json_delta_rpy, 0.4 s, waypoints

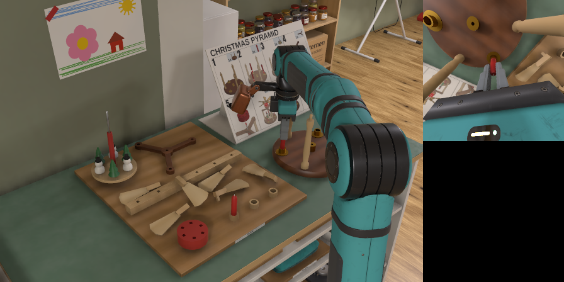R 440 -521 87, 0 0 -100, -44 90 0, 12. Camera -6 620 848, 43 -72 -55, -86 -52 0

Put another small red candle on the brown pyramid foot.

{"arm": {"position": {"x": 0.4, "y": 0.1, "z": -10.5}, "grip": 0.00}}
